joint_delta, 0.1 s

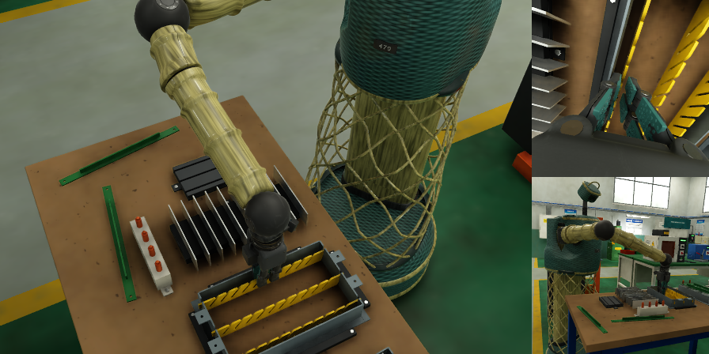R joints 98 23 65 88 99 71 -83, 795 -25 54, -3 -3 -100, 58 81 -5, 11. Torso joints 701. Base. Camera 1397 290 1166, -58 -30 -76, -46 89 0

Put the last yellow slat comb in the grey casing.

R503501501502503504500507 B500500500
